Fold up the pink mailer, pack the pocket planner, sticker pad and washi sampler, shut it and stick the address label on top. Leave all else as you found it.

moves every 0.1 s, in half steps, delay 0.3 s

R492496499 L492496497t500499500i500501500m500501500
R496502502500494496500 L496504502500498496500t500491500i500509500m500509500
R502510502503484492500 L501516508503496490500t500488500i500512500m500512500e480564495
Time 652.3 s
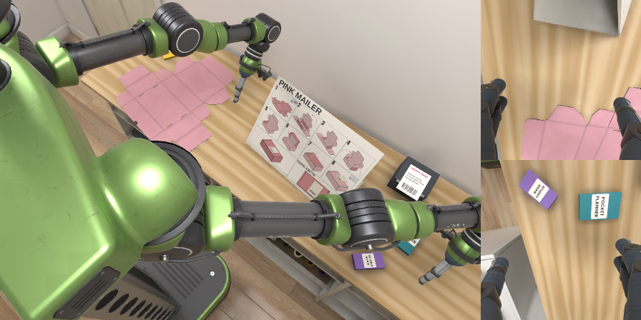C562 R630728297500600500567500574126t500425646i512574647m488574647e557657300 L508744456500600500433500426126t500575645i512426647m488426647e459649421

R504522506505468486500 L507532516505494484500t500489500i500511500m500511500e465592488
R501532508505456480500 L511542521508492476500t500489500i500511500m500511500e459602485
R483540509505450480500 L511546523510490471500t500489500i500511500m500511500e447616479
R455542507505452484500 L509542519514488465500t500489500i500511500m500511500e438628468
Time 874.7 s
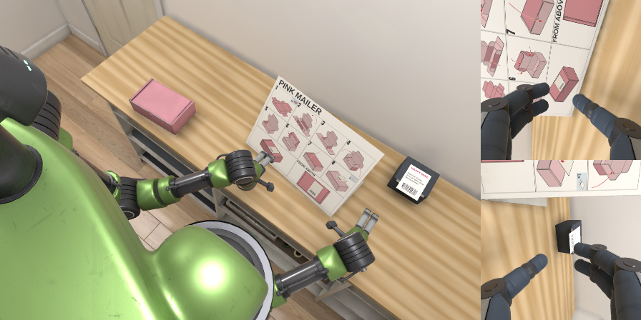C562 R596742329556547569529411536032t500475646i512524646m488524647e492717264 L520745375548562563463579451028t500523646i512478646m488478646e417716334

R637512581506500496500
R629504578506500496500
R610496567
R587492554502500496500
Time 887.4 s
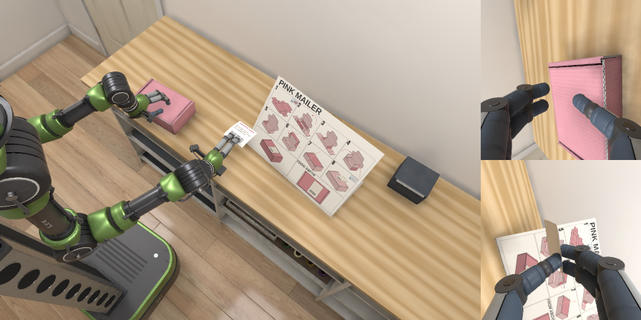C562 R487734398555519581527404505000t500495644i512506646m488506646e390716307 L430747441559568544442573465028t500523646i512478646m488478646e330715385

R373510580493502512500 L488498565494560506500
R369506574494502506500 L478496565494560506500
R363502567494500500500t500520489 L470492564494560504500
R360496561496498494500 L462488564494560502500
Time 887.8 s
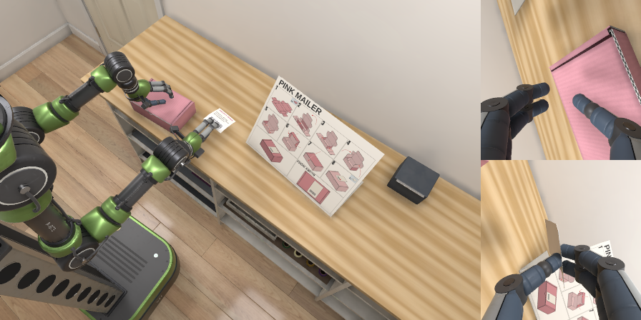C562 R471736411555526580534406507000t500495644i512506646m488506646e392716302 L430748450566571524431570482028t500523646i512478646m488478646e335712392

R358490553499498488500 L452486563494560500500
R359484549501496484500 L444484563494560498500
R361484547503494480500 L434482562496558496500
R367490550503492478500 L428480560496558496500
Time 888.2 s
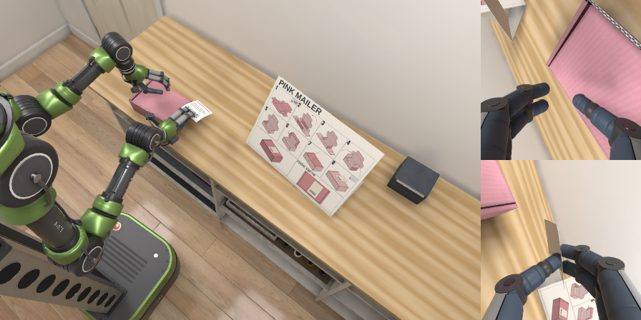C562 R450736421556527579533406510000t500494644i512506646m488506646e396716298 L425747460569573499427569503028t500523646i512478646m488478646e338709401

R384508557502492474500 L422478555496556494500
R402524564500492474500 L422476553498554494500
R422532563498492476500 L429480544498546494500
R438528554497494480500 L440482534498536494500
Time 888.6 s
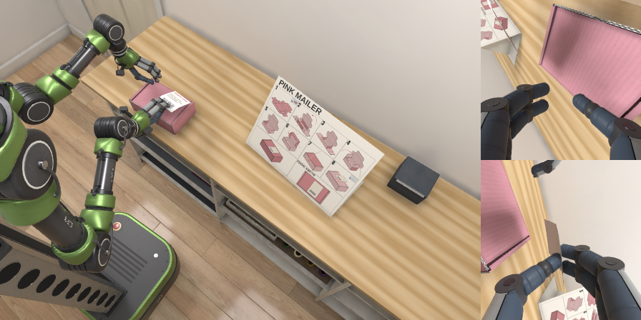C562 R429734429556520580521403509000t500494644i512506646m488506646e402716301 L414744469566571475433571524028t500523646i512478646m488478646e337706411

R460518535 L461488522500522496500
R479508517498498494500 L477492509500512498500
hold
hold
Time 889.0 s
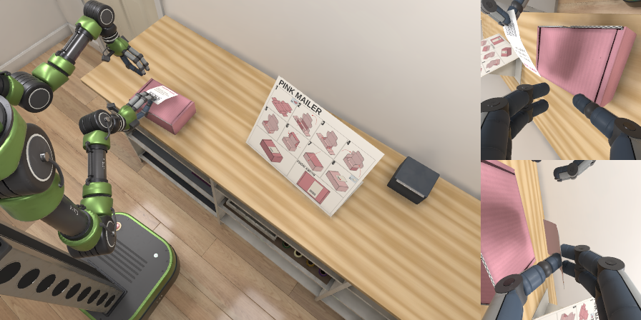C562 R418739439556514582509401511000t500494644i512506646m488506646e402717310 L404741476561568460442573536028t500523646i512478646m488478646e336703418

hold
hold
hold
hold
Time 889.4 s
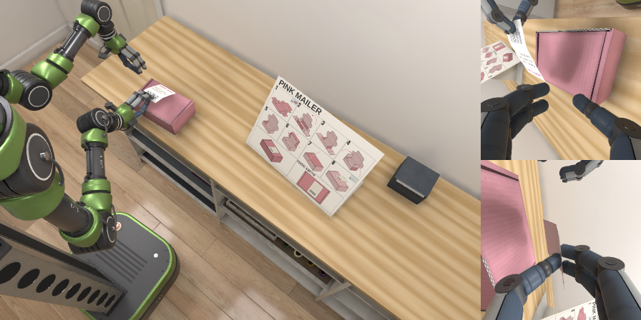C562 R417739440555514582508401512000t500494644i512506646m488506646e402717311 L403741476561568459444573538028t500523646i512478646m488478646e336703418

R502500496 L502498496
hold
hold
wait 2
R508510507502500498500i500479488 L510502493
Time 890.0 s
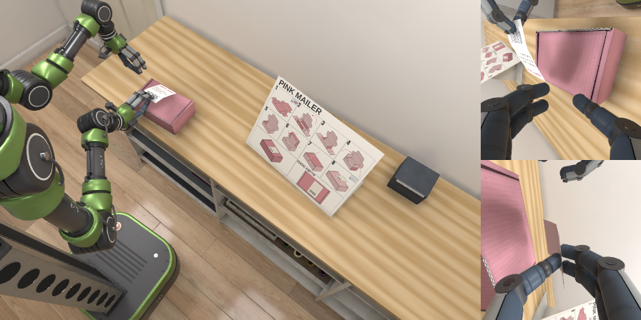C562 R417739440555514582508401512000t500494644i512506646m488506646e402717311 L403740476561568459443573538028t500523646i512478646m488478646e336703418

R513522515504500498500 L523504489
R517536521504500496500 L533506484
R517544519 L537506482
R511546513 L544510477
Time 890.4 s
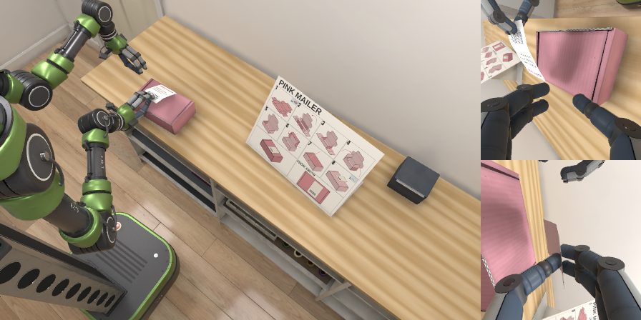C562 R418741441556513582507401511000t500494644i512506646m488506646e402717311 L405741475561568459444573538028t500523646i512478646m488478646e336703418

R508544507 L552512473
R502538502498500502500 L558514470
R500532498496500504500 L560514468
R500524498492500505500 L562514466
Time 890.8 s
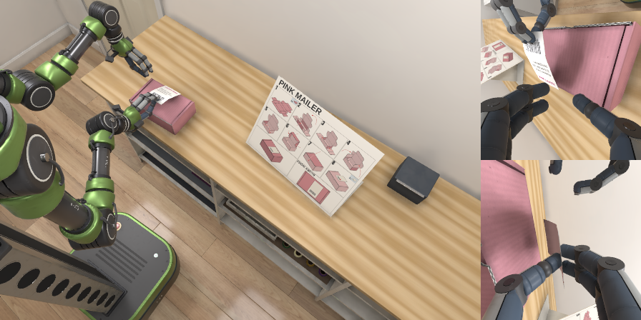C562 R420748443556511582506401510000t500494644i512506646m488506646e402717314 L411743472561568459443573538028t500523646i512478646m488478646e339702418

R498522496490500507500 L560514464
R498518496485500511500 L561514462
R496516494481498515500 L558514464
R496514496477498515500 L550512467
